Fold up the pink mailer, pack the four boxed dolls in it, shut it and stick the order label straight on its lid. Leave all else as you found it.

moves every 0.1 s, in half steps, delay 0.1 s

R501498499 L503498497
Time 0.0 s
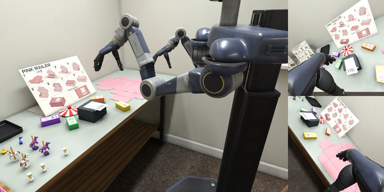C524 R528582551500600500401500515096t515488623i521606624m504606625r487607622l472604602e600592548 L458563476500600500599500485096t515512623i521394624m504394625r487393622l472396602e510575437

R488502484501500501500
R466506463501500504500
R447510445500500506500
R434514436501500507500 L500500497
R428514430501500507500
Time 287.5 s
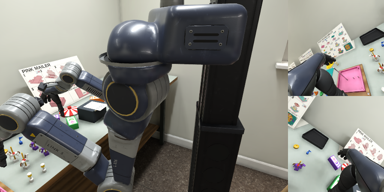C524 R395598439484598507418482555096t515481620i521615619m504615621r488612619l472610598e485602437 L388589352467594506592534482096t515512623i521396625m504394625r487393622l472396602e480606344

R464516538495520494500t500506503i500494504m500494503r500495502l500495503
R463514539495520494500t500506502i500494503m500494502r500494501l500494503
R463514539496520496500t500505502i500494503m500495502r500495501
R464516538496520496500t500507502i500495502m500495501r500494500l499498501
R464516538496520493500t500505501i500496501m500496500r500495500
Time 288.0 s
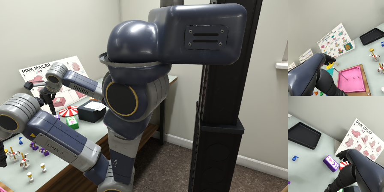C524 R383604451491600505431491572096t515491624i521605625m504605625r488603622l473598606e474595438 L388589352467594506592534482096t515512623i521396625m504394625r487393622l472396602e481606344

R466514537496520493500t500505500i500494501m500495500r500495500l499499500
R469512534496518496500i500494500m500495500r500496500
R472512531497516497500i500495500m500494500r500495500l500499500
R473510530497514497500i500496500m500495500
R476510527497514497500t500499499i500495500m500495500r500496500l499501500
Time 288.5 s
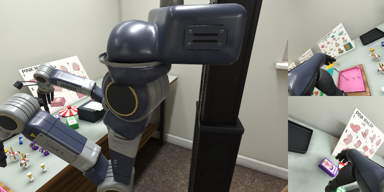C524 R375607460497600502443497582084t515497626i521596625m504597625r488595621l473593608e466589439 L388589352467594506592534482096t515512623i521396625m504394625r487393622l472396602e481606344

R478508523497514497500t500505501i500494501
R481506520497510497500t501522502i500486501m500492500
R490504512499506499500t500503500i501500500m500498500
Rt500495498i500504499
Rt500490498i500505499
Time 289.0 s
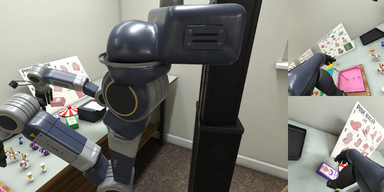C524 R370610465500600500451500587067t515507626i521588626m504590625r488593621l472594607e459582440 L388589352467594506592534482096t515512623i521396625m504394625r487393622l472396602e481606344

Rt500511500i500493500m500496500
Rt500501500i500501500m500501500
hold
hold
Rt500497499
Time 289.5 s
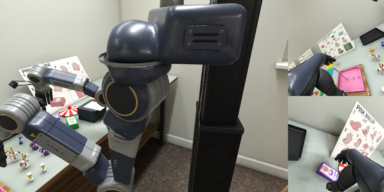C524 R370609465500600500451500587073t515504625i521591626m504592625r488593621l472594607e460582440 L388589352467594506592534482096t515512623i521396625m504394625r487393622l472396602e481606344

hold
Rt500499500
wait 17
R498524507
R495552513t500503500i500497500m500496500r500496500l500497501
R495572515i500499500m500499500
R497576514t500508500i500496500m500498500r500495500l500495501
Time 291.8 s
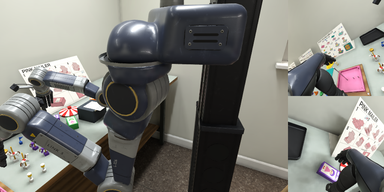C524 R370615466500600500450500587074t515502625i521591625m504591625r488591621l472593608e460583441 L388589352467594506592534482096t515512623i521396625m504394625r487393622l472396602e481606344

R498566510t500504500i500496500m500495500r500496500l500496501
R498548507t500503500i500496500
R500524503t500505500i500497500m500498500
R501506501t500501500i500499500m500499500
Rt500505500i500497500m500498500
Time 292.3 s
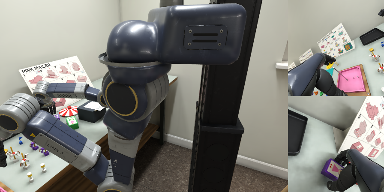C524 R368631469500600500451500587062t515509625i521586625m504586625r488586621l472588609e461584442 L388589352467594506592534482096t515512623i521396625m504394625r487393622l472396602e481606344

Rt500503500i500496500m500496500r500496500l500496500
Rt500511500i500488500m500488500r500488500l500488500
Rt500511500i500488500m500488500r500488500l500489500
Rt500506500i500493500m500492500r500493500l500495500
Rt500504499i500499500m500501500r500499500l500497500
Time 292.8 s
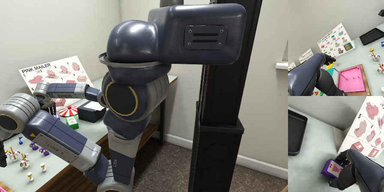C524 R368631469500600500451500587043t515517625i521575626m504575626r488575621l472576609e461584442 L388589352467594506592534482096t515512623i521396625m504394625r487393622l472396602e481606344

Rt501512498i500497499m500501499
Rt501518496i500493498m500499499r500499500
Rt500516497m500497499
R503494500t500516497i500488498m500494499
R503478500r500497499
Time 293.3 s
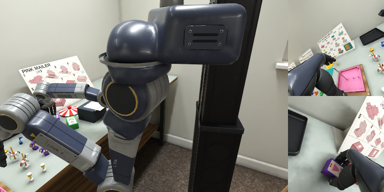C524 R368631469500600500451500587041t516520624i521576625m504576625r488576622l472575609e461584442 L388589352467594506592534482096t515512623i521396625m504394625r487393622l472396602e481606344

R501460499
R501442499i500490498
R503440500
R503460500
hold
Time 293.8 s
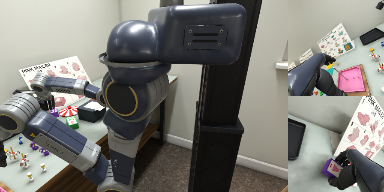C524 R368620469500600500450500587041t516519624i521575625m504575625r488575621l472574609e460583442 L388589352467594506592534482096t515512623i521396625m504394625r487393622l472396602e481606344

hold
Rt499517496r500499500
hold
hold
hold
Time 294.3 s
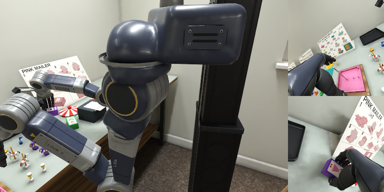C524 R368618469500600500451500587041t515519624i521575625m504575625r488575621l472574609e460583442 L388589352467594506592534482096t515512623i521396625m504394625r487393622l472396602e481606344

hold
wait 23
R501470499
R506442500500498500500
R522428512503488503500
R546430526505478506500
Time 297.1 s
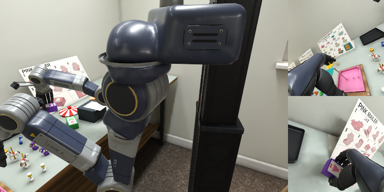C524 R369610469499600500449500586041t515519624i521575625m504575625r488575621l472574609e459582442 L388589352467594506592534482096t515512623i521396625m504394625r487393622l472396602e481606344

R566446540507468510500
R580462549509462513500
R587470553511458515500
R587472551511458515500
R586472549509458513500
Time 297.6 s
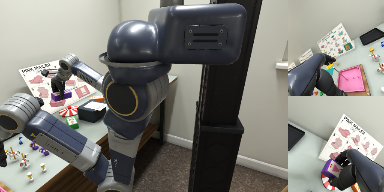C524 R388598481487599506424486564041t515519624i521575625m504575625r488575621l472574609e475595447 L388589352467594506592534482096t515512623i521396625m504394625r487393622l472396602e480606344

R584472551509458513500
R584472551511458515500
R581472550509460513500
R573474544508464512500
R561480537507470510500
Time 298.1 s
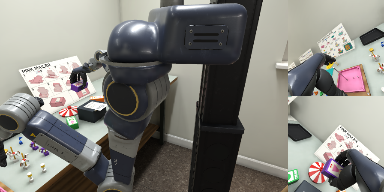C524 R410590495471595508409470529041t515519624i521575625m504575625r488575621l472574609e492603451 L388589352467594506592534482096t515512623i521396625m504394625r487393622l472396602e480606344

R534488520504482504500
R513494505501492501500
R501498499
hold
hold
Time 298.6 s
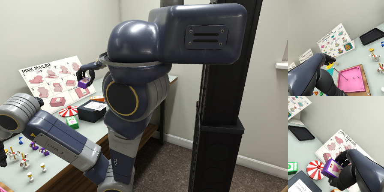C524 R416588499467594506408466517041t515519624i521575625m504575625r488575621l472574609e494603454 L388589352467594506592534482096t515512623i521396625m504394625r487393622l472396602e480606344

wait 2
B499498500
B493492501
B484481501
B476470502
B469462502
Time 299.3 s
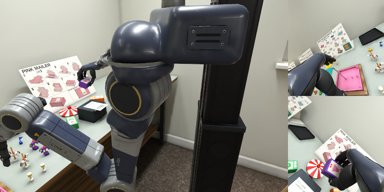C524 R419588500467594507407466517041t515519624i521575625m504575625r488575621l472574609e498603457 L391589354467594507593533483096t515512623i521396625m504394625r487393622l472396602e484606347

B464457503
B462455503
B464456503
Rt500517497i499491499r501497500 B467460503
B472466502
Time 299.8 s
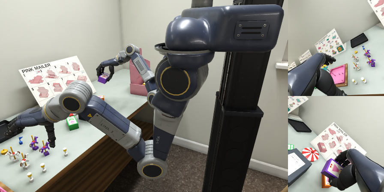C524 R442588520466594506407466516041t515519624i521575625m504575625r488575621l472574609e520603476 L416588373466594506593534483096t515512623i521396625m504394625r487393622l472396602e508606366

B479474502
B488485501
hold
hold
hold
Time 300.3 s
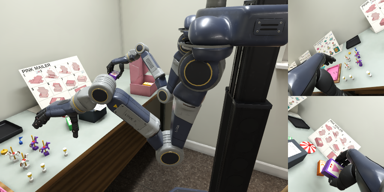C524 R453588529466594505407466516041t515519624i520575625m504575625r488575622l472574609e531603485 L428588382466594505593534484096t515512623i521396625m504394625r487393622l472396602e519606376

hold
hold
hold
hold
hold
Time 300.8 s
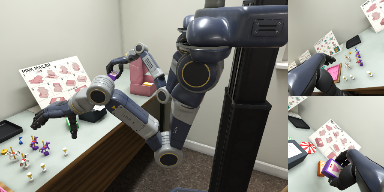C524 R452588529466594506407466516041t515519624i520575625m504575625r488575622l472574609e531603485 L427588382466594506593534484096t515512623i521396625m504394625r487393622l472396602e519606375

hold
hold
hold
hold
hold
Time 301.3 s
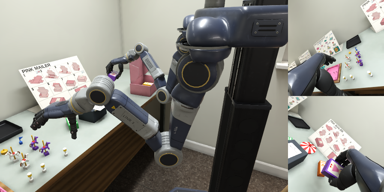C524 R452588529467594506407466516041t515519624i520575625m504575625r488575622l472574609e531603485 L427589382467594506593534484096t515512623i521396625m504394625r487393622l472396602e519606375

hold
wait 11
R531506501500502497500
R563512507497504494500
R592518511496506493500
R608522512496508490500
